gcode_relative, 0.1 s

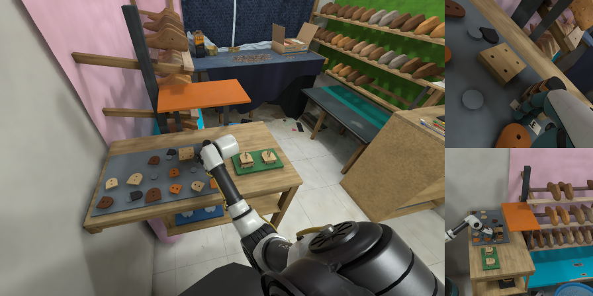R 526 -275 26, 0 0 -100, 100 -9 0, 66, tips 15 6 124, 24 87 125, 7 87 126, -10 40 66, -21 39 59. Base. Head -31 44. Camera 62 -47 624, 62 -38 -69, -52 -85 0

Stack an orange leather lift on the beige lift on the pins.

G91 G1 X0.0 Y0.0 Z0.0 A0.0 B0.0 C0.0 S52.0
M100 (thumb) 0.0 6.1 0.0
M100 (index) 0.0 -6.1 0.0
M100 (middle) 0.0 -6.1 0.0
